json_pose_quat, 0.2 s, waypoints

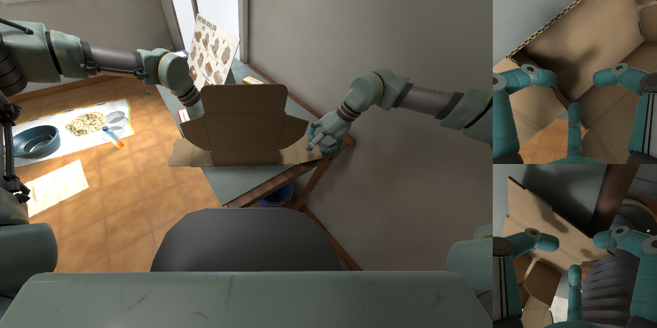R 499 -246 46, 2 30 -95, -99 -15 -7, 45, tips 0 -29 133, 30 15 134, -25 15 132. L 517 86 91, -1 -41 -91, -3 -91 41, 48, tips 0 32 132, 28 -16 132, -27 -16 132. Base. Head 0 54. Camera 98 -3 495, 59 0 -81, 0 -100 0
{"right": {"position": [0.499, -0.246, 0.046], "rotation": [0.123, -0.754, 0.639, 0.093], "gripper": 0.045, "thumb": [0.000, -0.029, 0.133], "index": [0.030, 0.015, 0.134], "middle": [-0.025, 0.015, 0.132]}, "left": {"position": [0.517, 0.086, 0.091], "rotation": [0.212, 0.977, -0.015, 0.001], "gripper": 0.048, "thumb": [0.000, 0.032, 0.132], "index": [0.028, -0.016, 0.132], "middle": [-0.027, -0.016, 0.132]}, "base": [0.000, 0.000, 0.000], "head": [-0.003, 0.937]}

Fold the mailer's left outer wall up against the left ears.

{"right": {"position": [0.501, -0.222, 0.077], "rotation": [0.112, -0.723, 0.668, 0.137], "gripper": 0.030, "index": [0.021, 0.013, 0.131]}, "left": {"position": [0.517, 0.086, 0.086], "rotation": [0.216, 0.976, -0.015, -0.003], "gripper": 0.049, "index": [0.028, -0.018, 0.133], "middle": [-0.028, -0.018, 0.133]}, "head": [-0.006, 0.936]}
